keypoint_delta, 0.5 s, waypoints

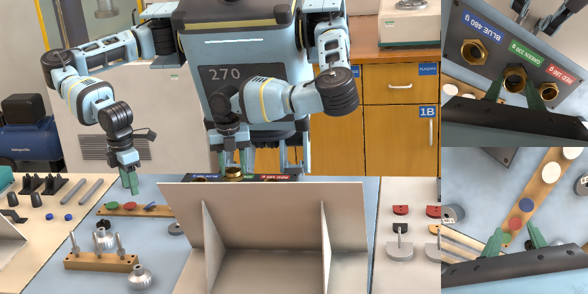R -347 787 1572, 1 100 1, 50 1 -86, 51. L -64 795 1623, -1 100 0, 100 1 3, 45. Base. Camera 862, -5 41 91, 99 12 0

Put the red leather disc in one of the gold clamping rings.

R490500496500501500497501498 L499499499492500502512501502
